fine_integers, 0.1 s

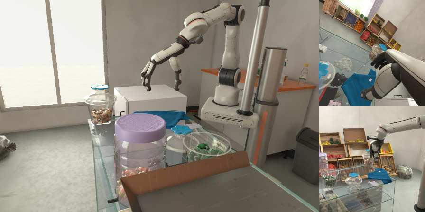R 301 545 176, 0 -1 -100, 87 50 -1, 103, tips 21 4 177, 30 129 178, 6 129 178, -18 130 173, -39 132 153. Camera -18 1386 391, 35 -88 -32, -92 -38 4
30119,54503,17575,15725,27114,-169,10346,2126,404,17690,2980,12861,17794,576,12900,17792,-1767,13011,17268,-3922,13209,15314

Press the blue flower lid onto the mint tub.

26709,58028,15993,14681,27771,-117,10402,2139,365,17688,2982,12881,17792,574,12923,17793,-1773,13077,17269,-3921,13210,15331
